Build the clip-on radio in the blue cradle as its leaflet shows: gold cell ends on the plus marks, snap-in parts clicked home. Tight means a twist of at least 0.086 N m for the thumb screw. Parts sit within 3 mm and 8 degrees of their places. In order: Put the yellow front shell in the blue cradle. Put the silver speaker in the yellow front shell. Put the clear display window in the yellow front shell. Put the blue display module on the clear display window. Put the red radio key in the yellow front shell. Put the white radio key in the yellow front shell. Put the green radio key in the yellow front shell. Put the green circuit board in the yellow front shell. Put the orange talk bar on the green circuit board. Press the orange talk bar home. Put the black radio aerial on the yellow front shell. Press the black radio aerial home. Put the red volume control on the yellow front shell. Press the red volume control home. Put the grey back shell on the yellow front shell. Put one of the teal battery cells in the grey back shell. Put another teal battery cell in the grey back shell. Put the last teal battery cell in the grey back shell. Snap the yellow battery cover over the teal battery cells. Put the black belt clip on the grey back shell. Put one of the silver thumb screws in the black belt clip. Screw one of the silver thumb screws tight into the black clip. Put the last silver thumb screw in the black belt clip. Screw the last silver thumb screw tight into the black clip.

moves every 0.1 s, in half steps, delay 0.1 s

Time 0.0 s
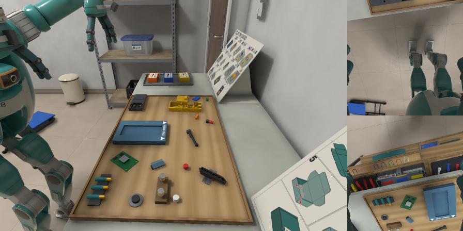C533 R402551365499600500522500598126t500425646i512574647m488574647e382509294 L436539435500600500479500402126t500575645i512426647m488426647e407493502

hold
B504499502
B513496507
B527492513
B540488519
B549486524
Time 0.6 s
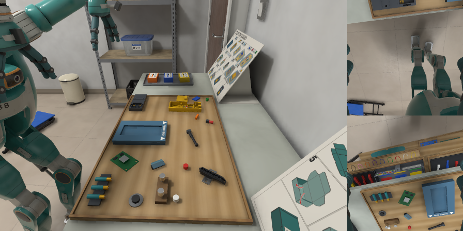C533 R409551364500600500519500598126t500425646i512574647m488574647e389509293 L441539435501600500481500402126t500575645i512426647m488426647e410493501

B556484528
B560483530
B559483530
B556484528
B549486525
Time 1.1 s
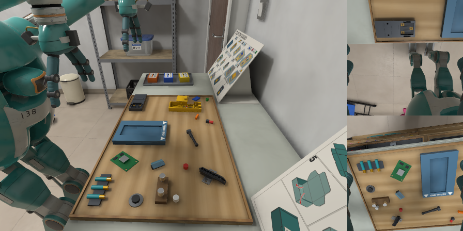C533 R443551358499600500509500600126t500425646i512574647m488574647e428509286 L467539433500600500492500400126t500575645i512426647m488426647e427493496

B540489520
B528492514
B515496508
hold
hold
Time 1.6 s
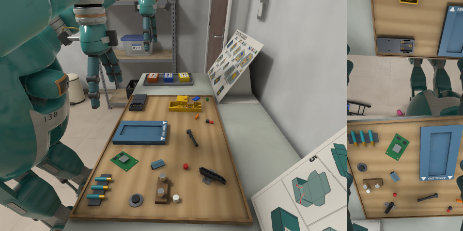C533 R461551358499600500503500600126t500425646i512574647m488574647e453509285 L481539433500600500498500400126t500575645i512426647m488426647e438493493

hold
hold
hold
hold
hold
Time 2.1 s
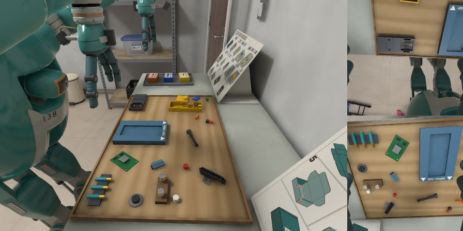C533 R460551358499600500503500600126t500425646i512574647m488574647e453509285 L480539433500600500498500400126t500575645i512426647m488426647e438493493

hold
hold
hold
R502502494 L509504498t500492500i500509500m500509500
R506508485500498500500 L521510498t500488500i500512500m500512500
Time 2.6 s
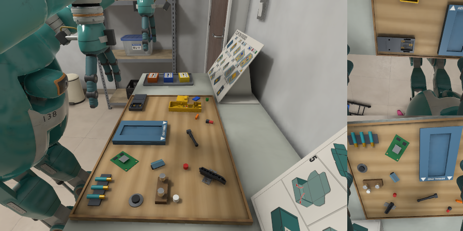C533 R459551358499600500503500600126t500425646i512574647m488574647e453509285 L480539433500600500498500400126t500575645i512426647m488426647e438493493

R514520465500496500500 L550526492500502500500t500489500i500511500m500511500
R525532441500492500500 L581542486500504500500t500491499i500511499m500511499
R536548419500490500500 L605560482500504500500t500493500i500511500m500511500
R542560404500488500500 L611572482498504499500t500494500i500511500m500511500
R544564398500488500500 L592578485498504499500t500494500i500510500m500510500e547536453
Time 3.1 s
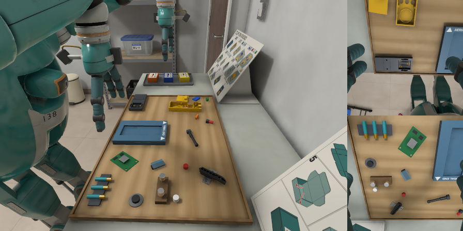C533 R466560343499600500497500600126t500425646i512574647m488574647e447514274 L499550431500600500495500400097t500559646i512445647m488445647e448498486

R542566400501488498500 L565578490501504498500t500493500i500505500m500505500e533532466
R536566412501488498500 L537576496t500493500i500504500m500504500e521534483
R529564429500490500500 L515580498t500497500i500501500m500501500e511534499
R522552454 L504578499t500492501i500510500m500510500
R511538478499498498500 L500578500t500499500i500502500m500502500
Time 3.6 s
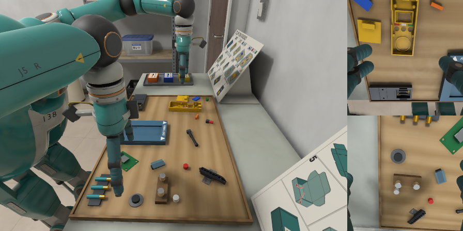C533 R476577320499600501487499599126t500425646i512574647m488574647e434523259 L512571429500600501493501400081t500551646i512453647m488453647e456508478

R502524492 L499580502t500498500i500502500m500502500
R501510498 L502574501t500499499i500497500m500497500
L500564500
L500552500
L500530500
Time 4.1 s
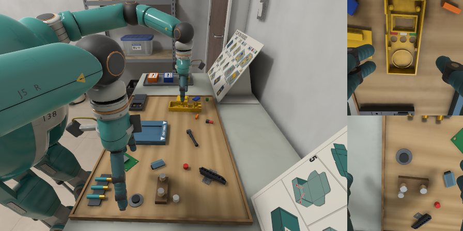C533 R477582318500600501486499599126t500425646i512574647m488574647e432525257 L512591429500600501492501400075t500547645i512455647m488455647e458517479

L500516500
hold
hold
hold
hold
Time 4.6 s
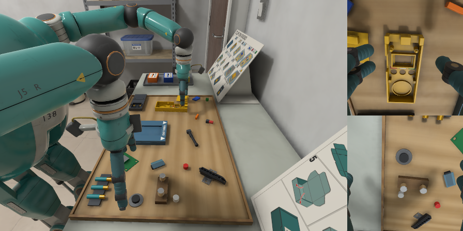C533 R476582318500600500486499599126t500425646i512574647m488574647e432525257 L512594429500600501492501400075t500547645i512455647m488455647e459519479

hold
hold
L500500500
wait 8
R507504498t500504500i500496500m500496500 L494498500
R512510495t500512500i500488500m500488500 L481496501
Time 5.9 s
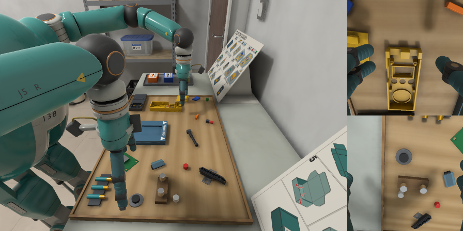C533 R477582318500600500486499599126t500425646i512574647m488574647e432525257 L511594429500600500492501400075t500547645i512455647m488455647e459519479

R509522496 L459492505
R504534499t500510499i500489499m500489499 L438492507
R500546500t500507499i500490499m500490499 L427498508e472480540
R500554500t500506500i500489500m500489500e502516501 L429508507
R500552500t500506500i500488500m500488500 L449512504
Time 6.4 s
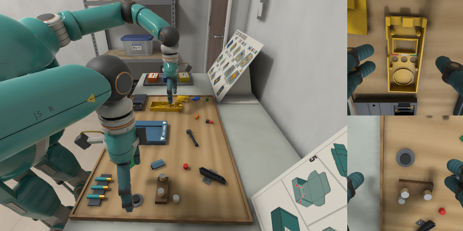C533 R478591318499600500486499599099t500440645i512556646m488556646e433528258 L497593430501600500492500400075t500547645i512455647m488455647e454516486

R502540499t500506500i500487497m500487497 L472510502
R500528500t500508500i500488494m500488494 L489506501
R500514500t500508500i500487487m500487487
R500504500t500509500i500488487m500488487 L500500500
Rt500509496i500489490m500489490
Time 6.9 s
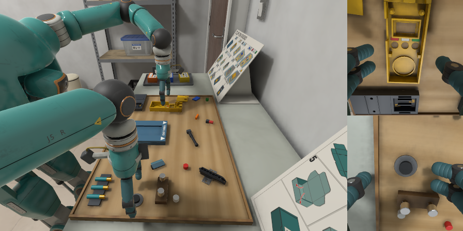C533 R478599317499600501486499599068t500451646i512536638m488536638e433531258 L492594431500600500492500400075t500547645i512455647m488455647e451515489

Rt500509491i500490495m500490495
Rt500510488i500490498m500490498
Rt500512488i500495500m500495500 L500502500
Rt500510492i500495500m500495500 L498508499
Rt500508495i500497500m500497500 L496518501
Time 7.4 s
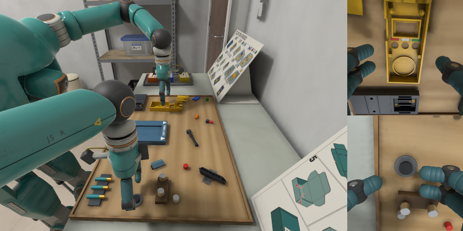C533 R478599317500600500486499599039t500467632i512523631m488523631e433532258 L492595431500600500492500400075t500547645i512455647m488455647e451515489

Rt500506498 L494524500
Rt500505500 L496526501
Rt500504500 L498524499
Rt500508498i500495498m500495498 L500522500
Rt500501500i500499500m500499500 L500516500
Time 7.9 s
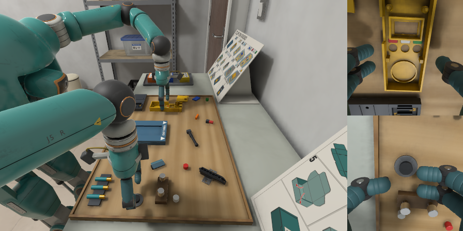C533 R478599317500600500486499599027t500476629i512520630m488520630e433532258 L491601431500600500492500400075t500547645i512455647m488455647e452518489

Rt500507497i500494498m500494498 L500512500
Rt500500501i500502501m500502501
hold
hold
Lt500496500i500503500m500503500
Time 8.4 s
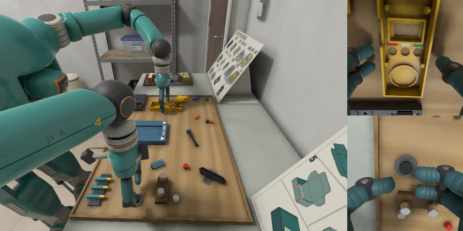C533 R478599317500600500486499599022t500480629i512519630m488519630e433532258 L491603431500600500492500400075t500547645i512455647m488455647e452520489

Lt500495500i500505500m500505500
Lt500495500
Lt500495500i500505500m500505500
Lt500495500i500505500m500505500
Lt500495500i500505500m500505500
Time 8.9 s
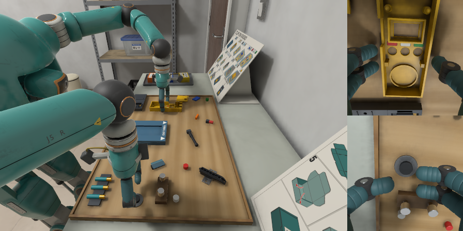C533 R478599317500600500486499599023t500479629i512520630m488520630e433532258 L491603431500600500492500400065t500542645i512459647m488459647e452520489

Lt500495500i500505500m500505500
Lt500495500i500505500m500505500
Lt500499500i500505500m500505500
Lt500497500i500502500m500502500
Lt500490498i500506499m500506499
Lt500483497i500511498m500510498
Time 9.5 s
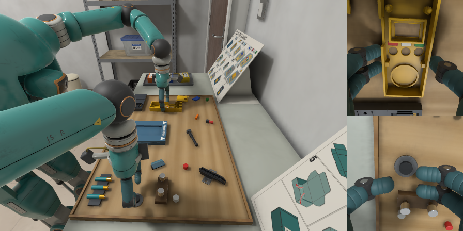C533 R478599317500600500486499599023t500479629i512520630m488520630e433532258 L491603431500600500492500400054t500536645i512465647m488465647e452520489

Lt500482496i500512497m500512497
Lt500482496i500514497m500514497
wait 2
R500508500 L500498500
R502518501 L498492499
R501526502499498502500 L496480493
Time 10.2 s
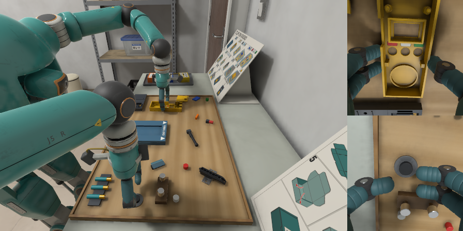C533 R478600317500600500486500599023t500479629i512520630m488520630e433532258 L490603431500600500492500400053t500535645i512465646m488465646e452520489

R499526502 L492472479502498501500
R500524500 L480470453
R500522500 L465474425500498500500
R500516500 L457484404e533490445
R500510500 L451494394500498500500e540494428
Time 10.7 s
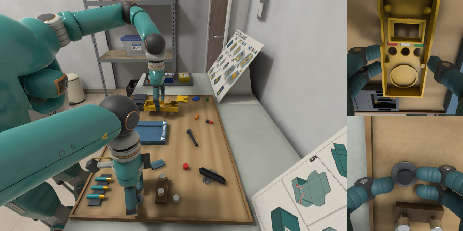C533 R478606318499600500485500599023t500479629i512520630m488520630e434535259 L485596418500600501494501400053t500535645i512465646m488465646e455517485

R501506498 L449498387500496500500e540500418
L449500389e537504415
L456498402498498499500e528502418
L463502420
L476498445498498499500
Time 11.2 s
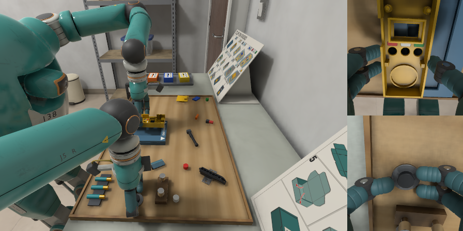C533 R478607318499600500485500599023t500479629i512520630m488520630e434536259 L473596390501600500496500400053t500535645i512465646m488465646e465517463

L487500473
L496498491
hold
L500500500
hold
L500502500
L502506501
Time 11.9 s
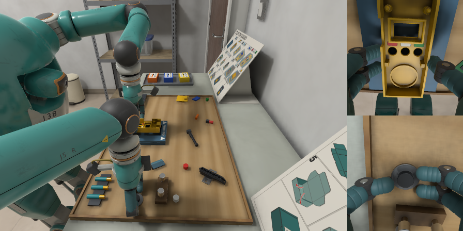C533 R478607318499600500485500599023t500479629i512520630m488520630e434536259 L470596384501600500497500400053t500535645i512465646m488465646e466517456

L502512501
L500516500
L500516500
L500514500
L500510500
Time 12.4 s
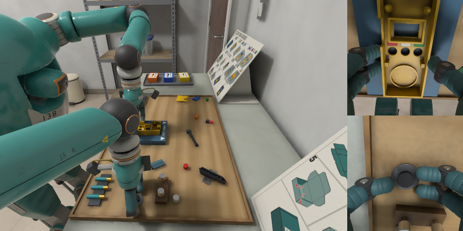C533 R478607318499600500485500599023t500479629i512520630m488520630e434536259 L470599384501600500497500400053t500535645i512465647m488465646e467519456

hold
hold
L498498501500500500500
L498490501
hold
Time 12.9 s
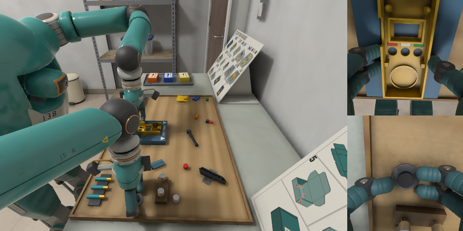C533 R478607318499600500485500599023t500479629i512520630m488520630e434536259 L471599384501600500497500400052t500535645i512465647m488465646e467520456

hold
L500500500
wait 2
L500506500501500498500
L500510500
L500510500
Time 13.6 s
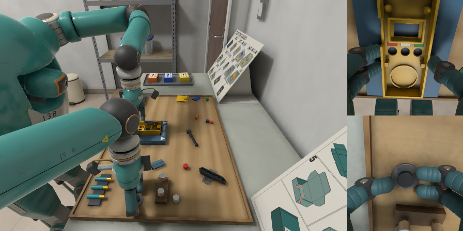C533 R478607318499600500485500599023t500479629i512520630m488520630e434536259 L470599384502600500497500400052t500535645i512465647m488465646e467519456

L500508500
hold
hold
L498498501
L498490501
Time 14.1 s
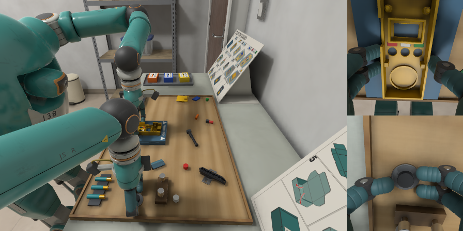C533 R478607318499600500485500599023t500479629i512520630m488520630e434536259 L471599384502600500497500400052t500535645i512465647m488465646e467520456

hold
hold
hold
L502502499
hold
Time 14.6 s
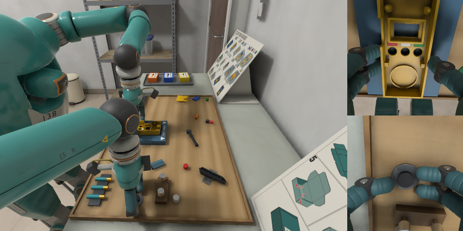C533 R478607318499600500485500599023t500479629i512520630m488520630e434536259 L470598384502600500497500400052t500535645i512465646m488465646e467519456

hold
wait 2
L498500499498500499500
L498504499
L499508502
L499508502
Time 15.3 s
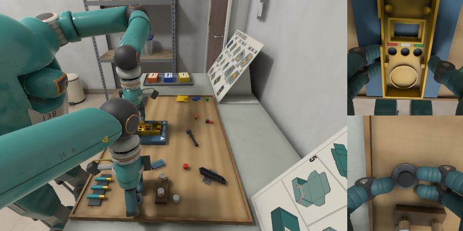C533 R478607318499600500485500599023t500479629i512520630m488520630e434536259 L470599384502600499497499400052t500535645i512465647m488465646e467519456

L500506500
hold
L498506501
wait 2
L498498501
L498490501
hold
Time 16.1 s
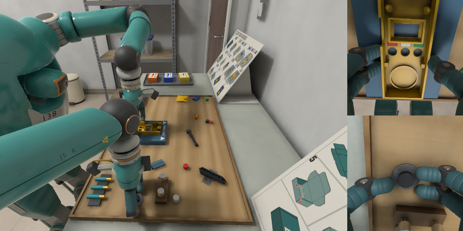C533 R478607318499600500485500599023t500479629i512520630m488520630e434536259 L470599384502600499497499400052t500535645i512465647m488465646e467520456

L500496500501500498500
L502500501
hold
L500502500
hold
hold
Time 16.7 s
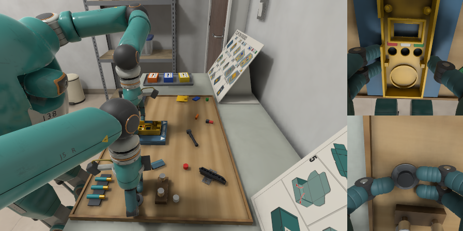C533 R478607318499600500485500599023t500479629i512520630m488520630e434536259 L470598384502600499497499400052t500535645i512465646m488465646e467519456

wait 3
L501504498
L501508498
L500508500
L499506502
L499506502
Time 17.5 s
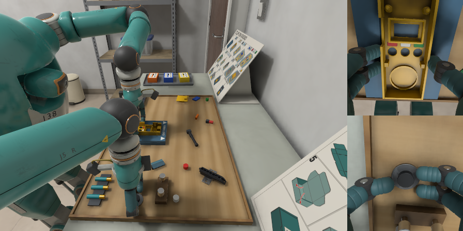C533 R478607318499600500485500599023t500479629i512520630m488520630e434536259 L471599384503600499497499400052t500535645i512465646m488465646e467520456

hold
hold
L500504500
L500502500
hold
hold
L502502501
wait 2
L500502500
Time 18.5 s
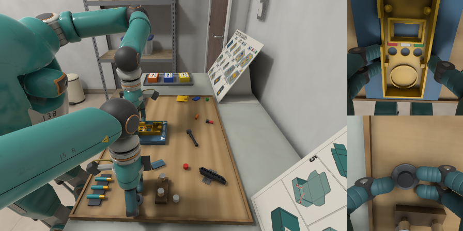C533 R478607318499600500485500599023t500479629i512520630m488520630e434536259 L471600384502600499497499400052t500535645i512465646m488465646e467520456

hold
L500502500
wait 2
L500500500t500491498i500507499m500507499
L500498500t500499500i500501500m500500501
Lt500501500i500498500m500498500
L500496500t500502500i500497500m500497500
L500494500t500503500i500496500m500496500
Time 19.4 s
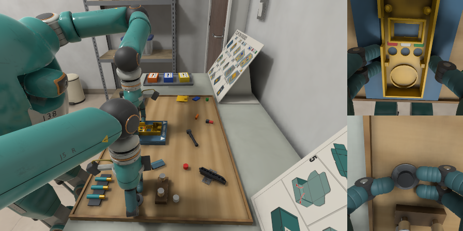C533 R478607318499600500485500599023t500479629i512520630m488520630e434536259 L471600384502600500497500400056t500537645i512464647m488464647e467520456

L500488500t500506500i500495500m500495500
L500480500
L500472500
L500476500t500501500i500499500m500499500e498480501
L500486500
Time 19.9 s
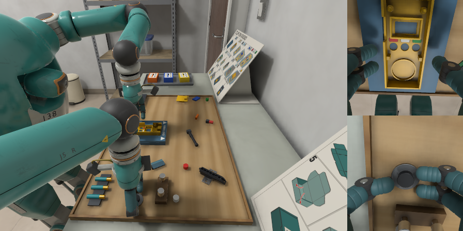C533 R478607318499600500485500599023t500479629i512520630m488520630e434536259 L471595384503600499497499400067t500543645i512459647m488459647e466518456

hold
L500498500
hold
hold
R500494500 L505498506500498500500
R500484500 L513494514500494500500
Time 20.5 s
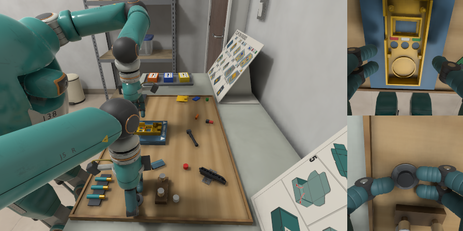C533 R478607318499600500485500599023t500479629i512520630m488520630e434536259 L471593384502600499497499400067t500542645i512459647m488459647e466516456

R500470500 L529488536500486500500
R500462500 L545482559500478500500
R499466502 L563474578499470502500
R499480502 L572470590501466502500
R500492500 L575470594502464501500
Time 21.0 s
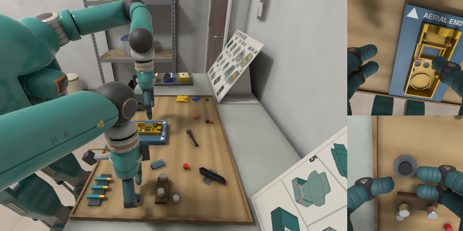C533 R478599318499600500485500599023t500479629i512520630m488520630e433532258 L482588399502600500516499401067t500542645i512459647m488459647e463514467

L573472592500464500500e472484552
L575478593500464500500
L577486593500464500500
L575496594501464502500
L575498593501464502500
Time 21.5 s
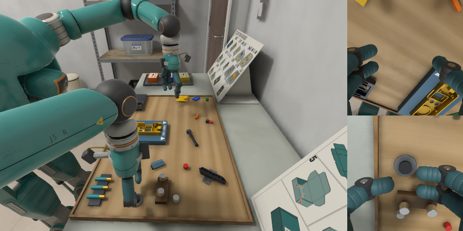C533 R478599318499600500485500599023t500479629i512520630m488520630e433532258 L502583425501600500548500412067t500542645i512459647m488459647e456512481

R500500500 L577498595500464500500
L571500591500466500500
L566500582501468498500
L556500566502474499500
L535500544502484501500
